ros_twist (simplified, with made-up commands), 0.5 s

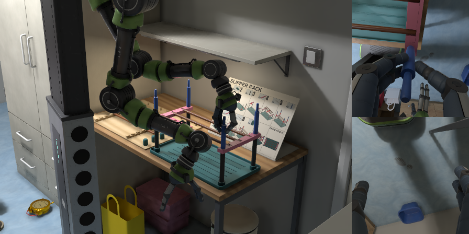R 152 -408 79, 0 0 -100, 100 0 0, 126, tips 0 -75 146, 12 74 147, -12 74 147. L 406 -279 260, -1 4 -100, 26 -96 -4, 8, tips 0 13 145, 12 -11 146, -12 -12 146. Base. Camera -502 -1652 1007, 42 82 -39, 89 -45 0

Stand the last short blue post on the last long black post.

right_twist: {linear: {x: 0.000, y: 0.000, z: 0.000}, angular: {x: 0.00, y: 0.00, z: 0.00}}
right_gripper: {position: 0.126}
right_thumb: {thumb_x: 0.000, thumb_y: 0.000, thumb_z: 0.000}
right_index: {index_x: 0.000, index_y: 0.000, index_z: 0.000}
right_middle: {middle_x: 0.000, middle_y: 0.000, middle_z: 0.000}
left_twist: {linear: {x: 0.000, y: -0.002, z: 0.001}, angular: {x: 0.00, y: 0.00, z: 0.00}}
left_gripper: {position: 0.018}
left_thumb: {thumb_x: 0.000, thumb_y: 0.041, thumb_z: 0.014}
left_index: {index_x: 0.000, index_y: -0.033, index_z: 0.011}
left_middle: {middle_x: 0.000, middle_y: -0.039, middle_z: 0.013}
cmd_vel: {linear: {x: 0.000, y: 0.000}, angular: {z: 0.000}}
